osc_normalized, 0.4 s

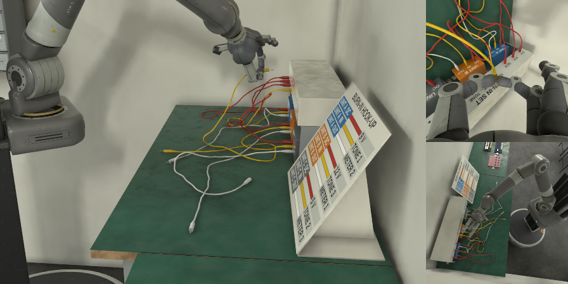R 739 -68 224, 69 29 -66, 46 54 71, 1, tips 0 -15 160, 30 95 176, 0 9 160, -30 97 176. Base. Camera -120 -1391 560, 43 83 -35, 89 -46 0

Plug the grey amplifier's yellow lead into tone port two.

[0.193, -0.134, -0.307, 0.168, -0.133, -0.004, 1.00, 0.000, 0.000, 0.000, 0.000, 0.000, 0.000, 0.000, 0.000, 0.000, 0.000, 0.000, 0.000, 0.000, 0.000, 0.000]
